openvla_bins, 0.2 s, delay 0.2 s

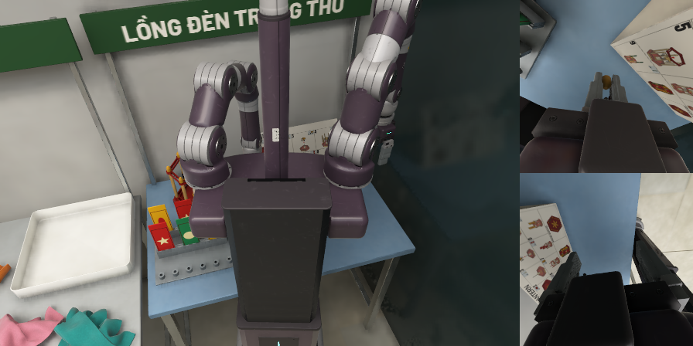R 369 -71 1156, 4 72 69, 34 64 -69, 94. L -19 44 1417, 5 72 69, 67 -53 51, 16. Base. Camera 1140, -5 -72 -69

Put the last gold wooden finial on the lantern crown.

128 128 128 128 128 128 255 99 106 122 127 101 103 0 128 128 128
